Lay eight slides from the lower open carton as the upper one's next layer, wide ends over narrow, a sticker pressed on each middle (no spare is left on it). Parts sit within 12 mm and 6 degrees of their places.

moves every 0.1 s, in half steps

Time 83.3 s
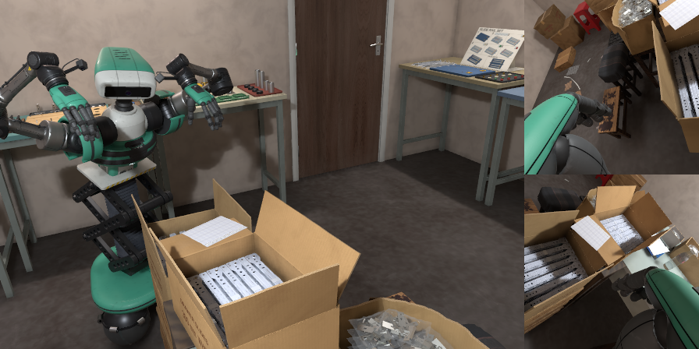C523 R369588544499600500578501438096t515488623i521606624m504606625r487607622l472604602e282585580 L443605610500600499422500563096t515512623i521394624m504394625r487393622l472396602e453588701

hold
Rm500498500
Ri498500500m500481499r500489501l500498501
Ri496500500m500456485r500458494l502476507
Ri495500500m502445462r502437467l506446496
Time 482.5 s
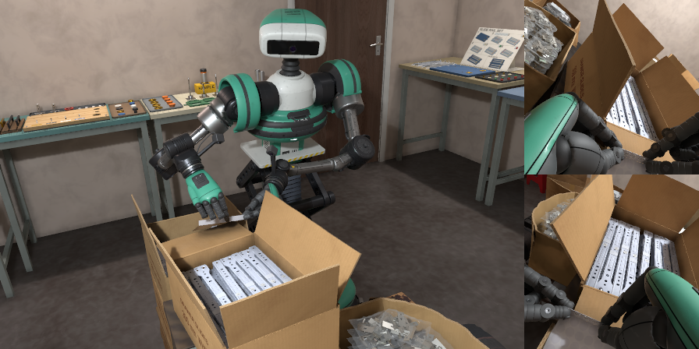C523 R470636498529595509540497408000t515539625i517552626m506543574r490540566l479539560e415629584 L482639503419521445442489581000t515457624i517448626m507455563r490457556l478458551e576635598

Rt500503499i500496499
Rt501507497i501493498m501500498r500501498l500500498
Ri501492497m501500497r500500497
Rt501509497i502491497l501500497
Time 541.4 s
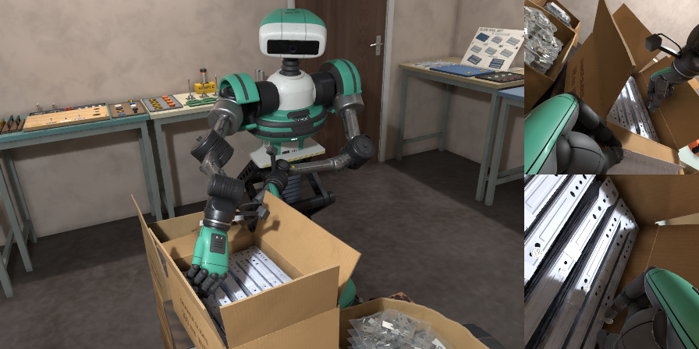C523 R460645437448585510521524405008t515531624i515565626m506543568r490540560l478540554e460603536 L482639503419521445442489581000t515457624i517448626m507455563r490457556l478458551e575635598

Rm500499504r500500505l501498503
Rm500500502
Rm500500502
Rt498502501l500500501
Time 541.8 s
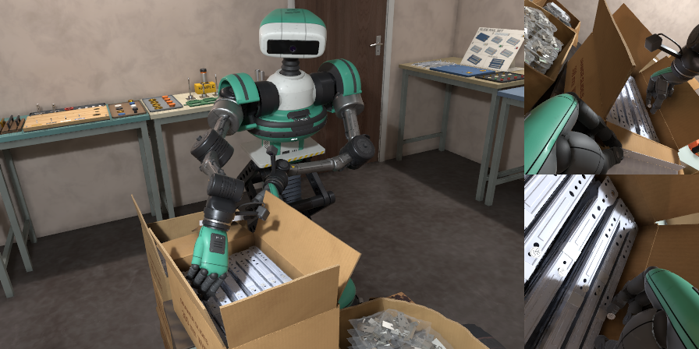C523 R460645437448585510522524405014t515526624i515568625m506543572r490540565l479538557e460603536 L482639503419521445442489581000t515457624i517448626m507455563r490457556l478458551e575635598

Rt500509498i500499500m500500501
Rt500510498
Rt501511497
Rt501508498l501500500
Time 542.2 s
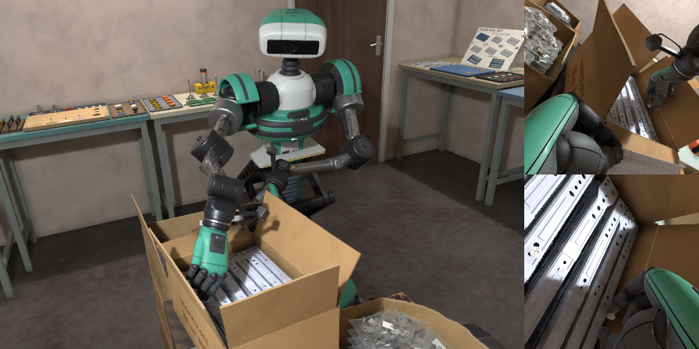C523 R460645437448585510522524405003t515537622i515568625m506542573r490540565l478538558e460603536 L482639503419521445442489581000t515457624i517448626m507455563r490457556l478458551e575635598

Rt501507498
Rt501506499
Rt501506499
Rt501506499
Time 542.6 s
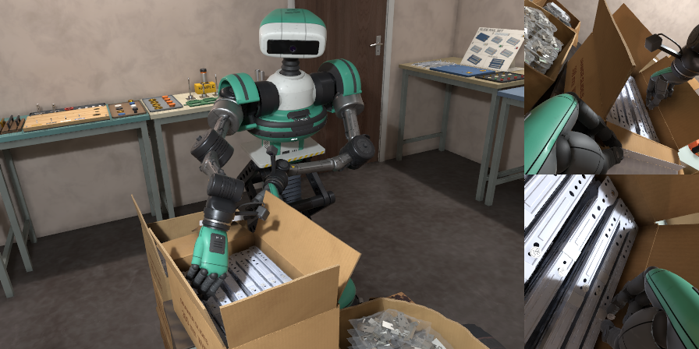C523 R460645437448585510522524405000t516545620i515568625m506542573r490540565l479538558e460603536 L482639503419521445442489581000t515457624i517448626m507455563r490457556l478458551e575635598

Rt501506498
Rt501506498
Rt501506498
Rt501506498
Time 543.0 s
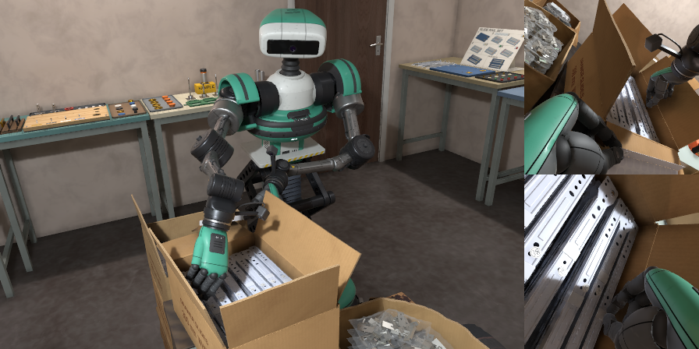C523 R460645437448585510522524405000t517552618i515568625m506542573r490540565l479538558e460603536 L482639503419521445442489581000t515457624i517448626m507455563r490457556l478458551e575635598

Rt501506498i501498500
Rt501505498
Ri501498501
Ri502498500
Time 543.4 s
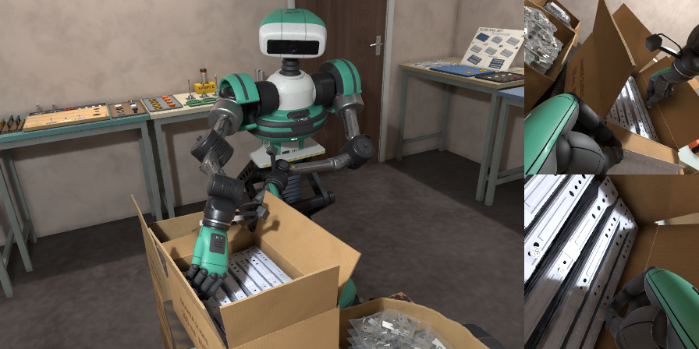C523 R460645437448585510522524405000t519557616i516567626m506543573r490540565l479538558e460603536 L482639503419521445442489581000t515457624i517448626m507455563r490457556l478458551e575635598

Rt501502499
Rt501504499i501498500
Rt501504499i501498500
hold
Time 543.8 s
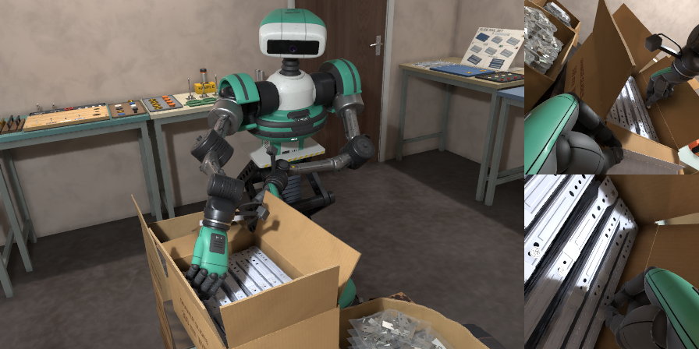C523 R460645437448585510522524405000t519559616i518566626m506543573r490540565l479538558e460603536 L482639503419521445442489581000t515457624i517448626m507455563r490457556l478458551e575635598

Rt500501500
Rt499498502
Rt498495502
hold
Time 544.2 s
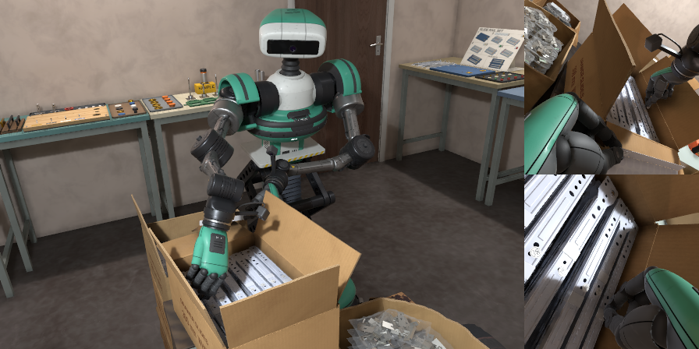C523 R460645437448585510522524405000t519557618i518565626m506543573r490540565l479538558e460603536 L482639503419521445442489581000t515457624i517448626m507455563r490457556l478458551e575635598

Rt499499499
hold
Rt501504497
Rt503509494i501499500
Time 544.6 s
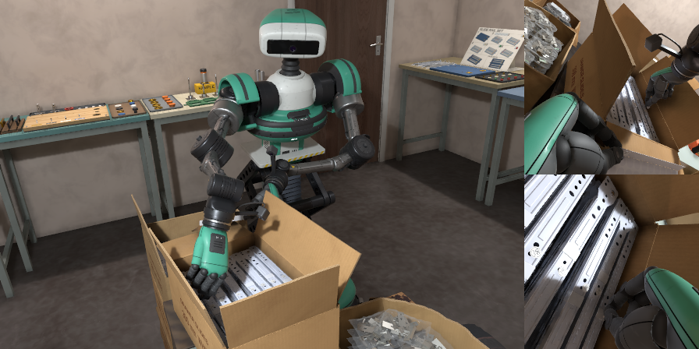C523 R460645437448585510522524405000t519557616i518565626m506543573r490540565l479538558e460603536 L482639503419521445442489581000t515457624i517448626m507455563r490457556l478458551e575635598

Rt502508495i501498500
Rt501505497
Rt500503499
Rt500502499
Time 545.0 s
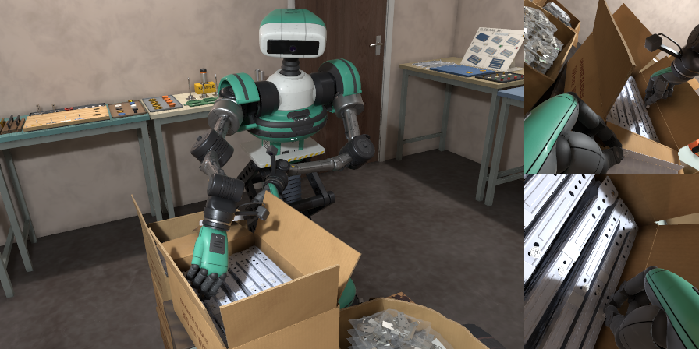C523 R460645437448585510522524405000t520560615i519567626m506543573r490540565l479538558e460603536 L482639503419521445442489581000t515457624i517448626m507455563r490457556l478458551e575635598

Rt500502499
Rt500502499
hold
hold
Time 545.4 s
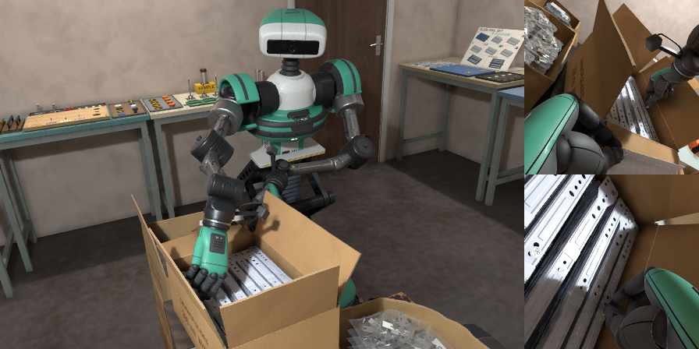C523 R460645437448585510522524405000t520559615i519566626m506543573r490540565l479538558e460603536 L482639503419521445442489581000t515457624i517448626m507455563r490457556l478458551e575635598

hold
R504504500
R508508497
R507510492
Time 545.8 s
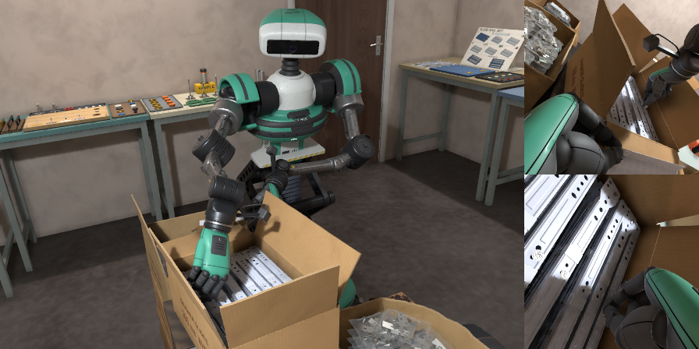C523 R461646436448585510521524405000t520559615i519566626m506543573r490540565l479538558e461603536 L482639503419521445442489581000t515457624i517448626m507455563r490457556l478458551e575635598

R502508490496500500500
R497506490488500497500
R495508491478500496500
R491510494466500493500
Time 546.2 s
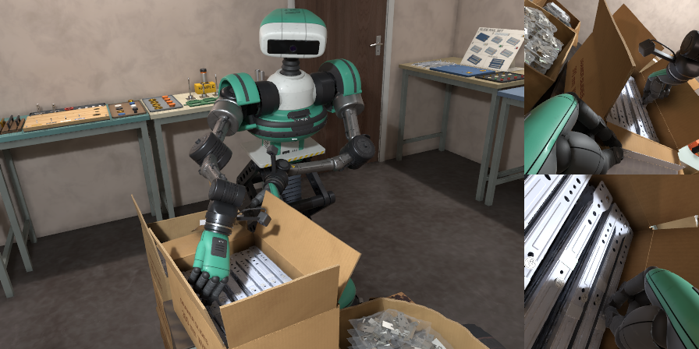C523 R461647434450587500522512403000t519559616i519565626m506543573r490540565l479538558e458606537 L483639504419520445442489581000t515457624i517448626m507455563r490457556l478458551e576635598

R493512497459500490500
R494514498452500490500i500499500
R494514498451502489500
R496514499455500488500
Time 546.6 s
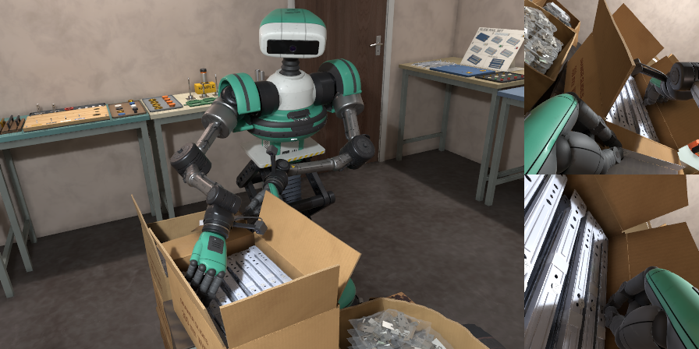C523 R461649432457585470522477405000t519559615i519567627m506543573r490540565l479538558e442616546 L482639503419521445442489581000t515457624i517448626m507455563r490457556l478458551e575635598

R496512499459500490500
R498510499466500493500
R498508499474500494500i500497499
R498504499484500496500e487506510
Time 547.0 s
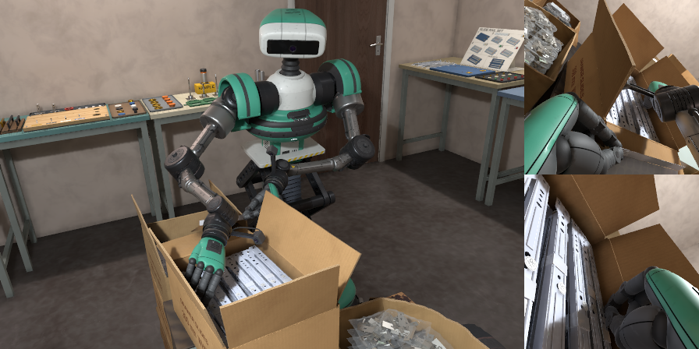C523 R461651432461579453520457412000t520559615i519567627m506543573r490540565l479538558e435621552 L482639503419521445442489581000t515457624i517448626m507455563r490457556l478458551e576635598

R500502500
hold
hold
Lt504476489
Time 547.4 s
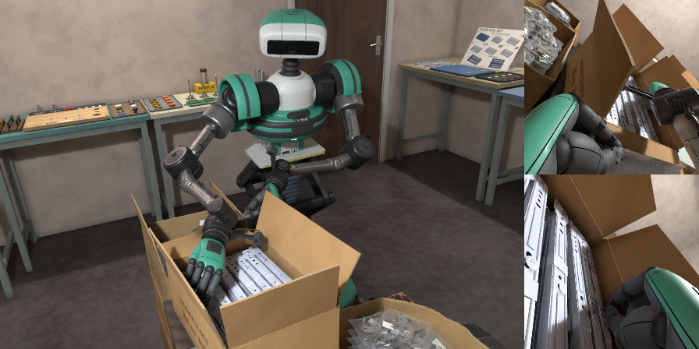C523 R461651432462578450520455413000t520559615i519567626m506543573r490540565l479538558e435621552 L482639503419520445442489581000t515457624i517448626m507455563r490457556l478458551e576635598

Rt498495503
hold
hold
Rt499495503
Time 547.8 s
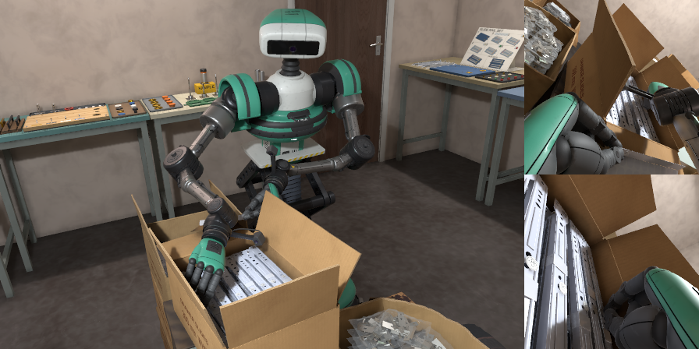C523 R461651431462578450520455413000t518556617i519566626m506543573r490540565l479538558e435621552 L482639503419520445442489581000t515457624i517448626m507455563r490457556l478458551e576635598

Rt499496502
Rt499496502
Rt499494503
Rt499493503
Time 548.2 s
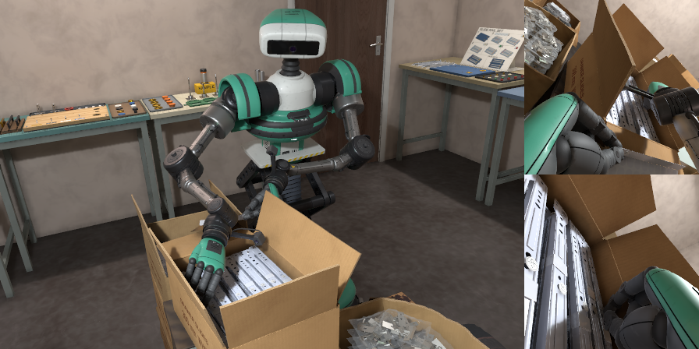C523 R461651431462578450520455413000t518555618i519565626m506543573r490540565l479538558e435621552 L482639503419520445442489581000t515457624i517448626m507455563r490457556l478458551e576635598

Rt500491503
Rt500491503i500499500
Rt501492503
Rt502495502
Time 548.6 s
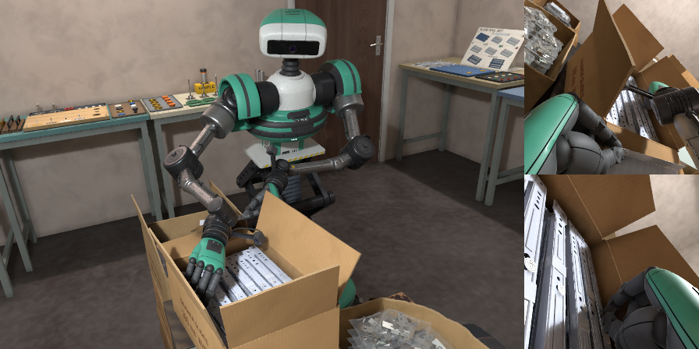C523 R461650431462578450520454413000t517552618i519564626m506543573r490540565l479538558e435621552 L482639503419520445442489581000t515457624i517448626m507455563r490457556l478458551e576635598

Rt503498501
Rt504501500
Rt504503499
Rt503504499
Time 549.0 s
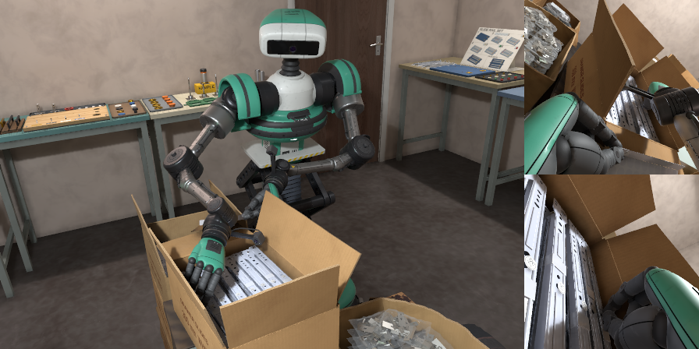C523 R461651432462578450520455413000t520555617i519565626m506543573r490540565l479538558e435621552 L482639504419520445442489581000t515457624i517448626m507455563r490457556l478458551e576635598

Rt502504499i501502500
Rt501503499
Rt499501500i501502500
Rt498497502i501502500
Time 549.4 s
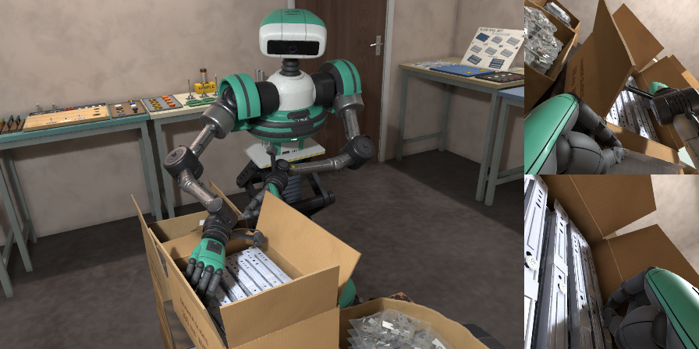C523 R461651432462578450520455413000t520557617i520568626m506543573r490540565l479538558e435621552 L482639503419521445442489581000t515457624i517448626m507455563r490457556l478458551e576635598

Rt498496502i502502500
Rt498493503i502502500
Rt497491504i500502500
hold
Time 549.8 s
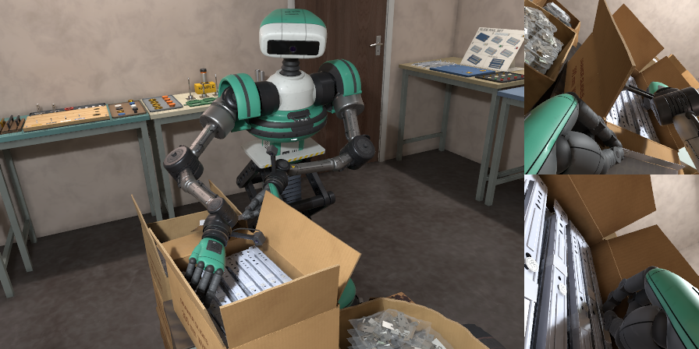C523 R461651431462578450520455413000t517555618i521569626m506543573r490540565l479538558e435621552 L483639503419520445442489581000t515457624i517448626m507455563r490457556l478458551e576635598

Rt498491503i499502499
Rt500491503
Rt501491503i500503500
Rt503493503i500505501
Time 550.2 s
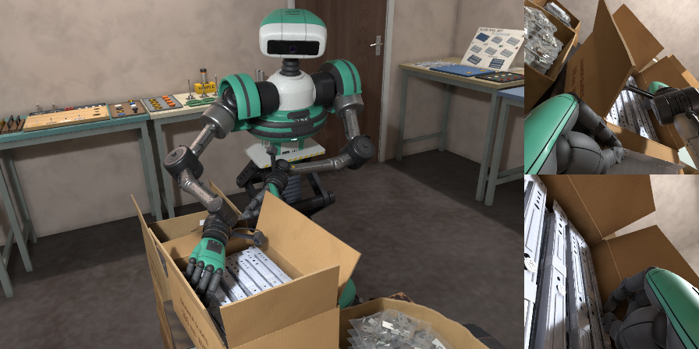C523 R461651431462578450520454413000t517552619i520570625m506543573r490540565l479538558e435621552 L482639503419520445442489581000t515457624i517448626m507455563r490457556l478458551e576635598

Rt504496502
Rt505498501i500504500
Rt505500501i500503500
Rt505501500i500503500
R503502499t504502500i500503500
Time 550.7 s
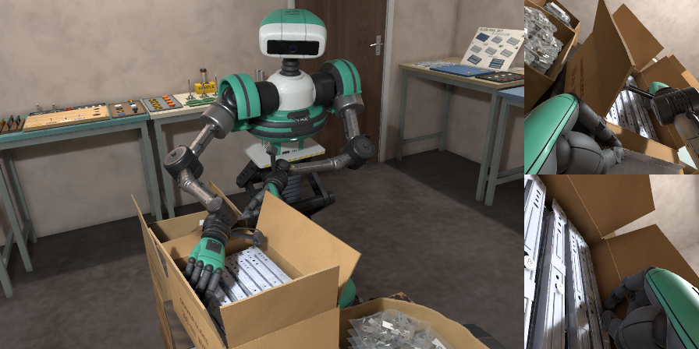C523 R461650432462578450520454413000t520555618i521576626m506543573r490540565l479538558e435621552 L482639504419520445442489581000t515457624i517448626m507455563r490457556l478458551e576635598

R503496499t502500501i500503500
R501494498t498498501i500503500
R499496497t494495502i500503500
R501502498t495497501i500503500
